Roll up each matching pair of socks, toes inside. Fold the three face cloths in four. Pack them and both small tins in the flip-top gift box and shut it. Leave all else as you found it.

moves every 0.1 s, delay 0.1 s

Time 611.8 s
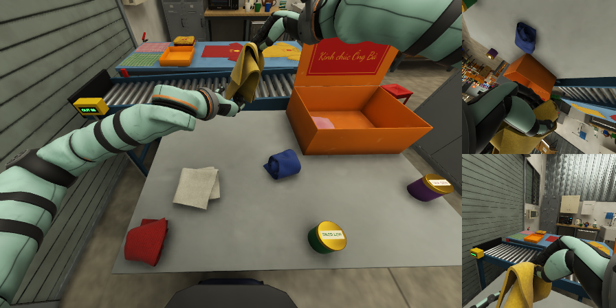C550 R513531355427567513495476597000t507534603i518542605m501548607e602521279 L498556349509502600414450508029t512482604i517440605m504440605e409564290 E500536

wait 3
Lt500496500i500504500m500504500
Lm500505500
Lt500496500i500504500m500505500
Lt500496500i500504500m500505500
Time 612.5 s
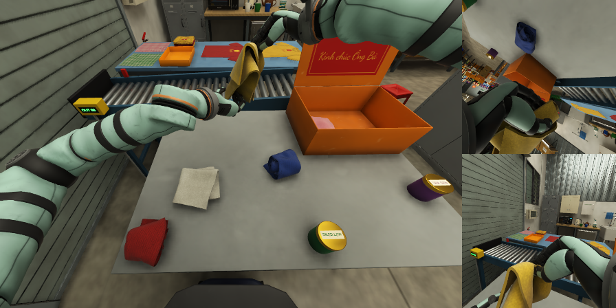C550 R513531355427567513495476597000t507534603i518542605m501548607e602521279 L498556349509502600414450508024t513479604i517443605m504443605e409564290 E500536

Li500504500m500505500
Lt500497500i500504500m500505500
Lt500497500i500505500m500505500
Lt500496500i500505500m500505500
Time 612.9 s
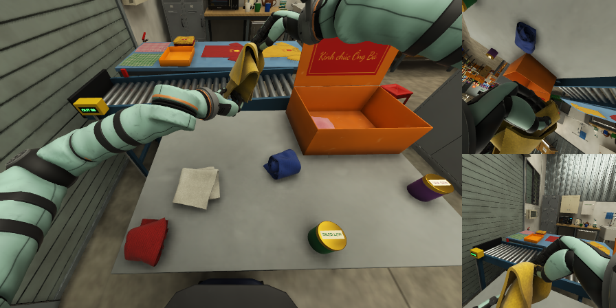C550 R513531355427567513495476597000t507534603i518542605m501548607e602521279 L498556349509502600414450508015t513475604i517447605m504449605e409564290 E500536

Lt500496500i500505500m500505500
Lt500496500i500505500m500505500
Lt500496500i500505500m500505500
Lt500496500i500506500m500505500
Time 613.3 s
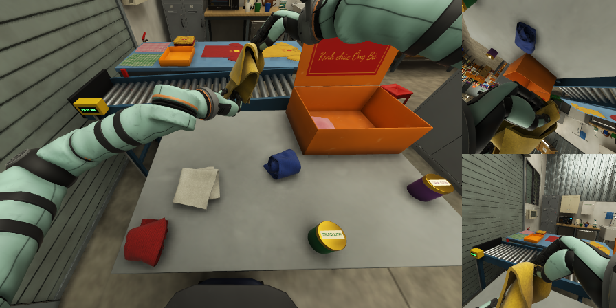C550 R513531355427567513495476597000t507534603i518542605m501548607e602521279 L498556349509502600414450508004t513471604i517454606m504455606e409564290 E500536

Lt500495500i500506499m500506499
Lt500493499i500506498
Lm500503498
Lt502477491i498514494m501509495
Lt505464481i497523488m501514492
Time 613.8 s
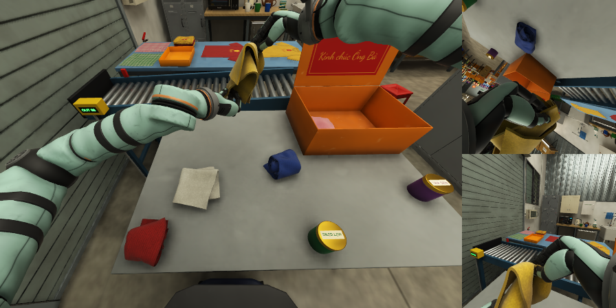C550 R513531355427567513495476597000t507534603i518542605m501548607e602521279 L498556349509502600414450508001t513471606i518457606m503458607e409564290 E500536

Lt506459474i495527484m501516490
Lt506458474m500517490
Li495526484
Lt507459474i496526483
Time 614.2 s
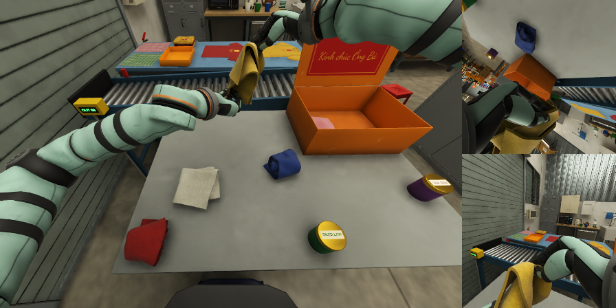C550 R513531355427567513495476597000t507534603i518542605m501548607e601521279 L498556349509502600414450508000t512469605i518459605m503459606e409564290 E500536

hold
L500498500i496527483m502517490
hold
hold
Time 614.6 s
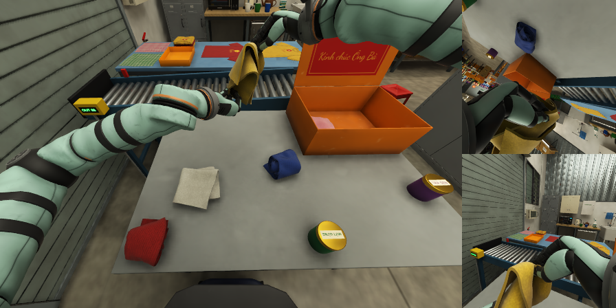C550 R513531355427567513495476597000t507534603i518542605m501548607e602521279 L498556350509502600414450508000t512469605i518461605m503459606e409564291 E500536

L500499499t507458474
hold
hold
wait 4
L497495500498500503500
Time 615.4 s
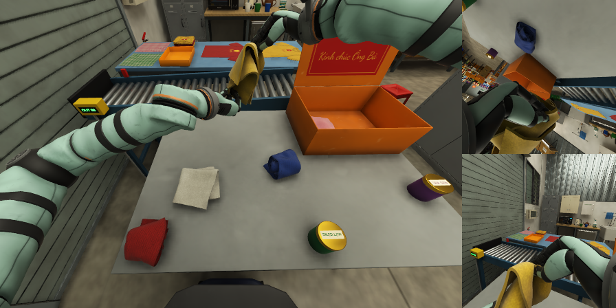C550 R513531355427567513495476597000t507534603i518542605m501548607e602521279 L498556350509502600414450508000t512469605i518461605m503460607e409564290 E500536

R499497498 L494491500497500505500
L492488499496500506500
L490487499495500508500
R500497499 L490486500494501509500
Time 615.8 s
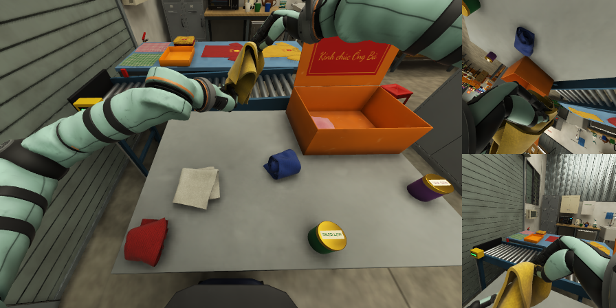C550 R512531355427567513495476597000t507534603i518542605m501548607e601520279 L496553350508507599418444511000t511469605i518461605m503460606e408558291 E500536

R500497499 L489485500494501509500
L489484501494500510500
R500497498 L490483500493500510500
L490483500493501510500
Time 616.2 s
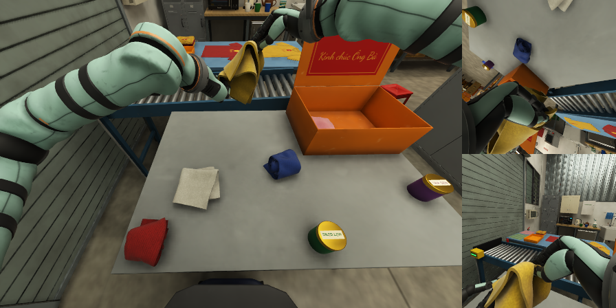C550 R512531355427567513495476597000t507534603i518542605m501548607e601520279 L492548351508516598426435517000t511469605i518461605m503460606e407546291 E500536

R500497499 L491483500493502510500
R499498499 L493484500493502510500
L495484501494502509500
L496484501494503509500
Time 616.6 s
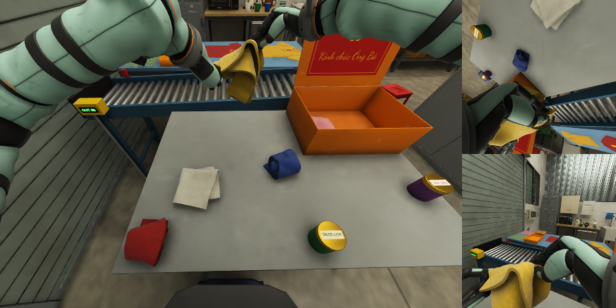C550 R512530355427567513495476597000t507534603i518542605m501548607e601520279 L487541351507529596438426527000t511469605i518461605m503460606e409536291 E500536

L497483500493503509500
R499499498501500501500 L498483500492504509500
R498500498 L498482501492505510500
R498500499500500502500 L499482501493505510500
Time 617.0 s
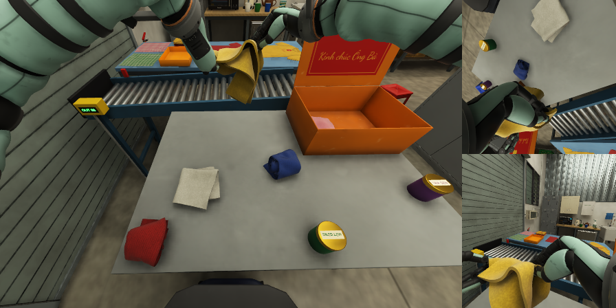C550 R512530355427567513495476597000t507534603i518542605m501548607e601520279 L486535352508540591451422539000t511469605i518461605m503460606e414527292 E500536

R498500499 L499482501493505510500
R498501498500499502500 L499482500492505510500
R497501498 L498482500493505510500
R497501498500500502500 L499482500494505510500
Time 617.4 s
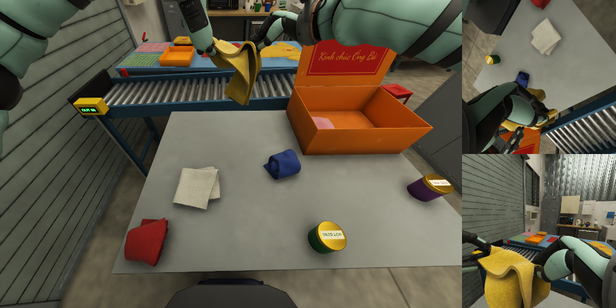C550 R511531355425565512495476597000t507534603i518542605m501548607e601521280 L486528352508552585467421552000t511469605i518461604m503460606e423519292 E500536

R497501498500500502500 L499484500494505509500
R498501499 L499486500494504508500
R498500499500499501500 L499487500495503507500
R498500498 L499490500496503506500
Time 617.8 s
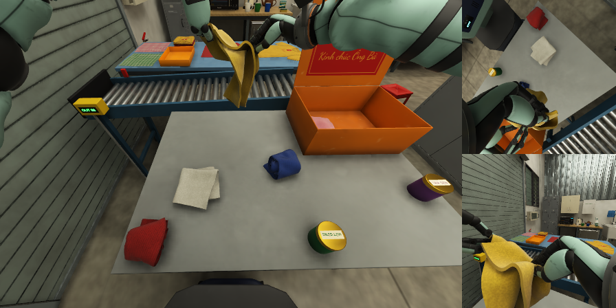C550 R510532355424563512495476597000t507534603i518542605m501548607e601522280 L485522353507561579481423561000t511468605i518461605m503460606e433511291 E500536

R498499498500500501500 L499492500497502505500
L499494499
L499497498
hold
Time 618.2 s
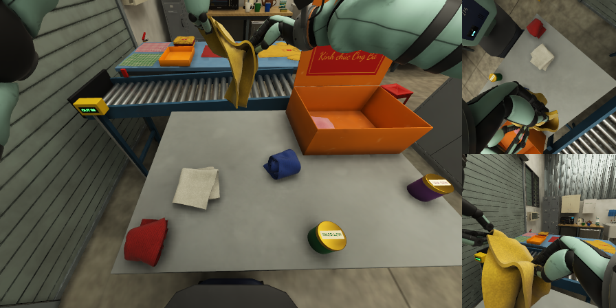C550 R510532355423562511495476597000t507534603i518542605m501548607e601523280 L485520353505565576487425565000t511468605i518461605m503460606e440508289 E500536

hold
R499499499
hold
hold
R499499498
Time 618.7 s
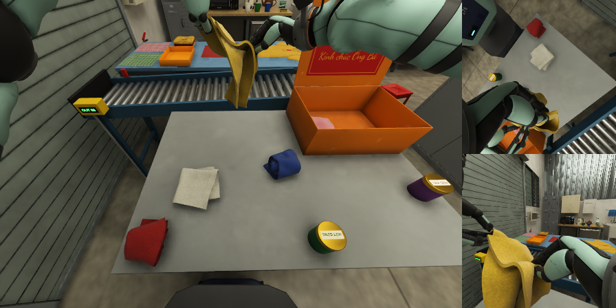C550 R510532355423562511495476597000t507534603i518542605m501548607e601523280 L485520353505564576487425564000t511468605i518461605m503460606e440508289 E500536

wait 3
Rt510533480i497477486m503485491
Rt508515493i499494496m502496496
Rt506491501i500514501m501510498
Rt506482502i500519500m502513499
Rt507479502i499519499m502513499
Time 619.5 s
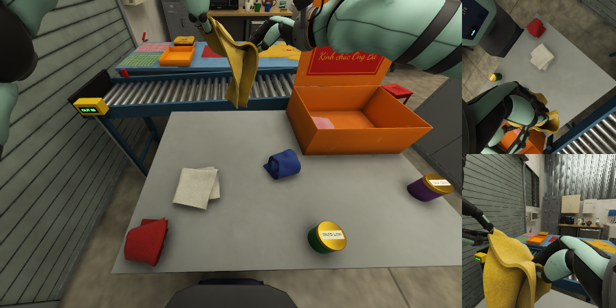C550 R510533355423562511495476597003t507534603i518546606m502551606e601523280 L485520353505564576487424564000t511468605i518461605m503460606e440508289 E500536

Rm501507500
Rt500495500i500504500
Ri500499500
Rt499502500
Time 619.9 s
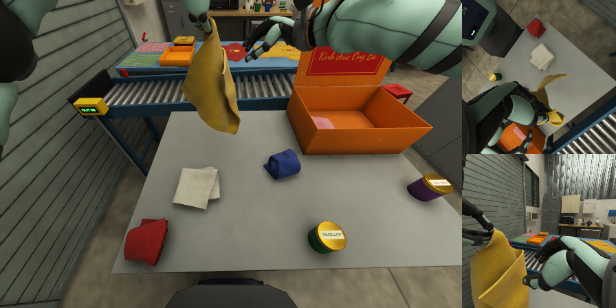C550 R510533355423562511495476597037t514514605i517564605m504563605e601523280 L485520353505564576487424564000t511468605i518461605m503460606e440508289 E500536

Ri500499500
hold
R500498499
hold
